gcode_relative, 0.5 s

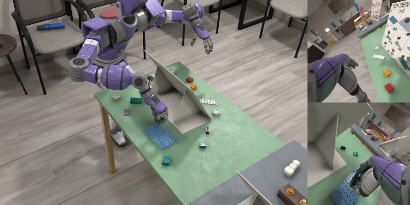R 615 -252 816, 0 0 -100, 99 15 0, 25, tips 16 25 124, 25 64 125, 7 66 125, -10 43 56. L 453 244 933, 0 0 -100, -100 0 0, 96, tips 15 12 123, 21 -106 124, 4 -106 125, -12 -107 122. Base. Camera 1429 -1082 1913, -54 53 -65, 70 71 -1

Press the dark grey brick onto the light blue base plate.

T1 G91 G1 X0.0 Y0.0 Z0.0 A0.0 B0.0 C0.0 S10.8
M100 (base) 18.2 -22.7 3.4
